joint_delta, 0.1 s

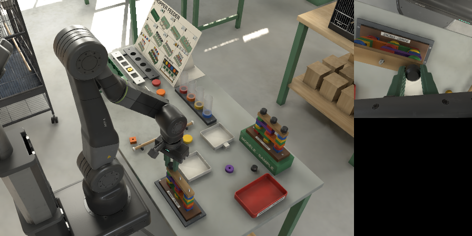R joints -3 9 127 0 44 160, 293 -52 139, 0 0 -100, -39 92 0, 24. Torso joints 464. Base. Camera -89 -707 1143, 37 60 -71, 86 -51 1

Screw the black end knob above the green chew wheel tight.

R500500500500500552511 B500500500
